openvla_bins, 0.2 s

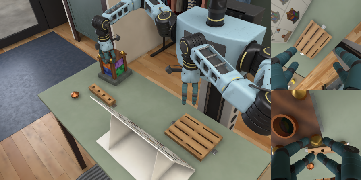R -149 -161 1275, 8 74 67, 54 53 -65, 26, tips 19 -21 131, 19 22 131, -19 9 127, -19 -10 127. L 211 11 913, 10 73 67, 18 -68 71, 79, tips 19 48 131, 19 -48 131, -19 -48 131, -19 48 131. Base. Camera 895, -10 -73 -67

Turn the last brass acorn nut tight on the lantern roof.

134 130 125 120 62 67 57 128 128 128 128 127 128 128 134 130 128 123 130 128 128 128 128 128 128 182 128 128 128 128 128 128 128 128 128 128 128 128 128 128 128
